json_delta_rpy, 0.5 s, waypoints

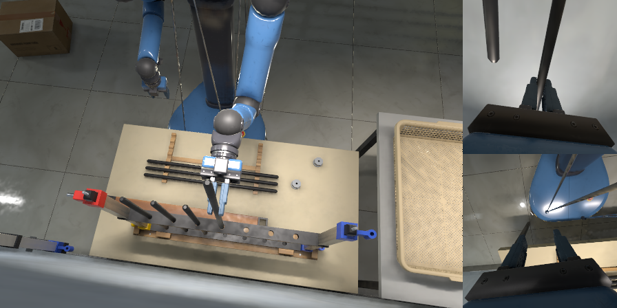R 140 -209 737, -7 0 -100, -8 100 1, 54. L 691 151 1236, 100 0 -1, 0 100 0, 15. Base. Camera 819 217 2010, -33 -6 -94, -13 99 -2

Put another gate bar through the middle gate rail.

{"right": {"position": {"x": -0.2, "y": -0.1, "z": 0.0}}, "left": {"position": {"x": 0.7, "y": 0.2, "z": -193.5}, "rotation": {"roll": 0.1, "pitch": 0.0, "yaw": 0.0}, "grip": 0.00}, "base": {"forward": 0.0, "left": 0.1, "turn_left": 0.0}}
